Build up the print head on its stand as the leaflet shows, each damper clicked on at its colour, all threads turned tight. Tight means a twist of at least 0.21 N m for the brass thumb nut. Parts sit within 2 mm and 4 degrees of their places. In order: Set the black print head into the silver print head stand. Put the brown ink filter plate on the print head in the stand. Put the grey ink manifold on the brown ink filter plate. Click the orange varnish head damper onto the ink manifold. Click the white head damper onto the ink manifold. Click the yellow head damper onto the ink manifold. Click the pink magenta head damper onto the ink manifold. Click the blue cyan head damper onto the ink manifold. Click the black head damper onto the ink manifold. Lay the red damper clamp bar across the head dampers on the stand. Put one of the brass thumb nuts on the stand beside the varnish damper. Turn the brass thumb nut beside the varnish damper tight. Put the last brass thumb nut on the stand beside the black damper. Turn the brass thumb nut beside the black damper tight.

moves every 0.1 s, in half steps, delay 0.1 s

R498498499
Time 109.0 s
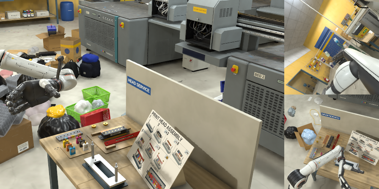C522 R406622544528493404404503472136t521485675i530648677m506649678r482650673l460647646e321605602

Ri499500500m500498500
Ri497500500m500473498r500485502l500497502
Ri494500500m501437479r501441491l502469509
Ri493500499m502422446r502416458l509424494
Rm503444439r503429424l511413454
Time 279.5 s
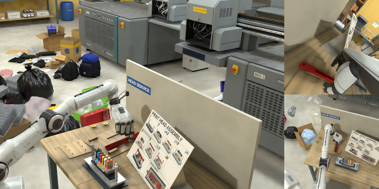C522 R482745693498600503561503421048t522519676i521614678m509562606r486557594l469556585e393696636

R456488540506486506500
R458488541507486504500
R460488537507488504500
R470496527505492503500
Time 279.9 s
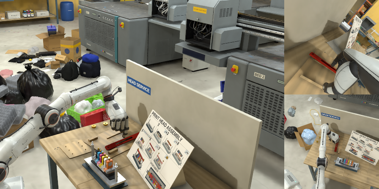C522 R473743702495600506569508428048t522519676i521614678m509562606r486557594l469556585e388689637

R484508514504494502500
R494514503
R498516499
R498512499
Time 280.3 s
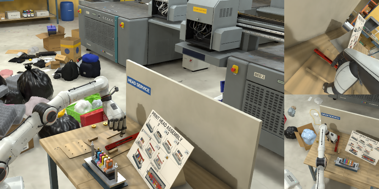C522 R469745706493599507571510431048t522519676i521614678m509562606r486557594l469556585e386687637

hold
hold
hold
hold
R504500493
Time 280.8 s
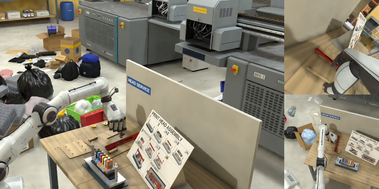C522 R469746706493599508571510431048t522519676i521614678m509562606r486557594l469556585e386686637

R510504490499500502500
R511504488
R508502489
R508496489
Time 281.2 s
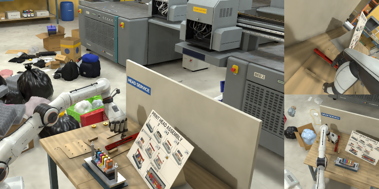C522 R471748704492599507571511431047t522519676i521613678m509562606r486557594l469556585e387688637

R509498487
R509498487i500502500
R508498489i500504500
R509498487
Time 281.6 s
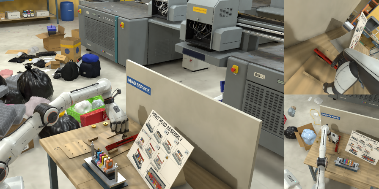C522 R473747702492599507571511431046t522519676i521612678m509562606r486557594l469556585e388687636

R508496486i500504500
R505494487i500501500
R503494490i500499500
hold
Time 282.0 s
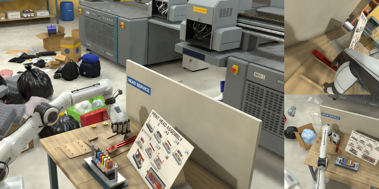C522 R475747700492599507571511431048t522519676i521616678m509562606r486557594l469556585e388685634

hold
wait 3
R498500495
R499502493
R500504491501500498500
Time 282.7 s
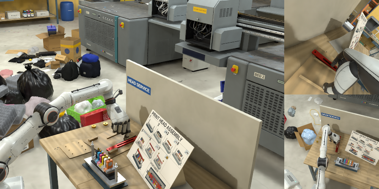C522 R475747700492599507571511431048t522519676i521614678m509562606r486557594l469556585e388685634

R498508490
R499508493
R500506496
R499506497
